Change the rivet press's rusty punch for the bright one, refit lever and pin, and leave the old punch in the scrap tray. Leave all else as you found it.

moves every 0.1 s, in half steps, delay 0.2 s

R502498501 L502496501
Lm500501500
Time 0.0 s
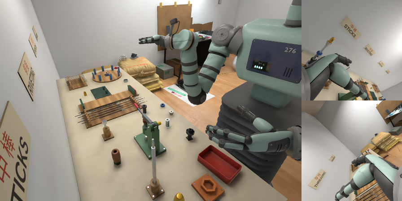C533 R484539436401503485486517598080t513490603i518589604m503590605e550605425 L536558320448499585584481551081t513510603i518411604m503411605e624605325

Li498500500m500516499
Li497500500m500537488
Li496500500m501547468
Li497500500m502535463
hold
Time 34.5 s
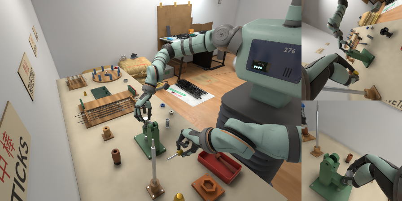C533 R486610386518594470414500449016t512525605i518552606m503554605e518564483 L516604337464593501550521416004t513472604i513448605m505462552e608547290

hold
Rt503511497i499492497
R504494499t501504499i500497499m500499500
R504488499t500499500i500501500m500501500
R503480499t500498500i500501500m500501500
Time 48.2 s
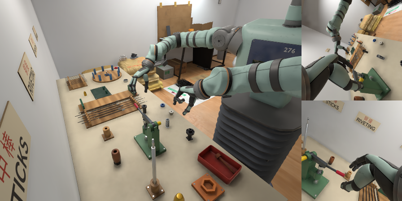C533 R480590414499593463416479450045t512511605i517568606m503568606e534553508 L520587375464593502550521416030t513490605i513432605m505464562e593521306

hold
hold
hold
hold
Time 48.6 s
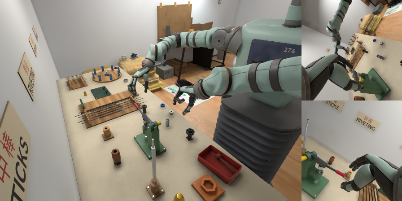C533 R479590414499593463416479450045t512511605i517568606m503568606e534553508 L519587375464593502550521416030t513490605i513432605m505464562e593521306

hold
hold
hold
hold
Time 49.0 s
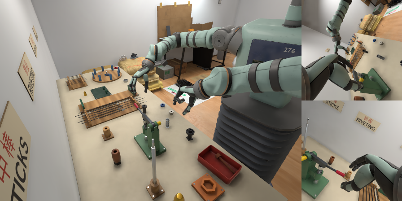C533 R480590414499593463416479450045t512511605i517568606m503568606e534553508 L520587375464593502550521416030t513490605i513432605m505464562e593521306

done
